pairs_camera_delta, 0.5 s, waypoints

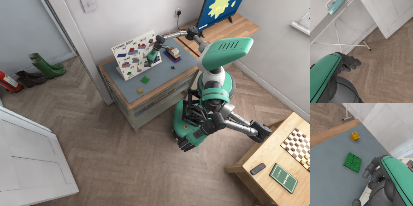R -18 -346 1244, -4 46 89, -63 67 -38, 29, tips 15 16 113, 16 76 113, 7 43 74, -10 41 65, -21 39 59. L 189 208 791, -4 47 88, 86 -43 27, 96, tips 15 12 123, 21 -106 124, 4 -106 125, -13 -107 122, -28 -104 102. Base. Camera 1054, 4 -46 -88

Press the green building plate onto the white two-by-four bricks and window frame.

R: position x=-72 y=+99 z=-7 rotation rx=+0.1 ry=-2.8 rz=-4.6 grip=+4 thumb thumb_x=+0 thumb_y=-4 thumb_z=-3 index index_x=-1 index_y=+5 index_z=-2 middle middle_x=+0 middle_y=+0 middle_z=+0 ring ring_x=+0 ring_y=+0 ring_z=+0 little little_x=+0 little_y=+0 little_z=+1 | L: position x=+0 y=+0 z=+0 rotation rx=+0.1 ry=+0.0 rz=+0.0 | base forward=+0 left=+0 turn_left=+0.0
